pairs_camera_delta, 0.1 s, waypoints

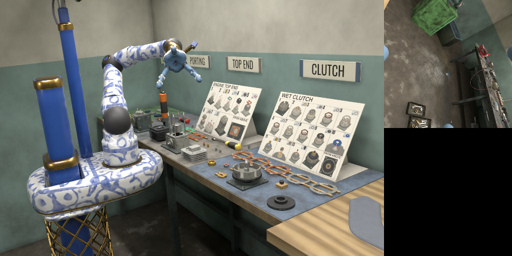R -51 -194 1260, 10 53 -84, -92 -28 -28, 142, tips 0 -82 147, 71 41 147, -71 41 147. Base. Camera 580, -8 -96 -27

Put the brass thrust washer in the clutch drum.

thumb thumb_x=+0 thumb_y=+3 thumb_z=+0 index index_x=-2 index_y=-1 index_z=+0 middle middle_x=+3 middle_y=-2 middle_z=+0
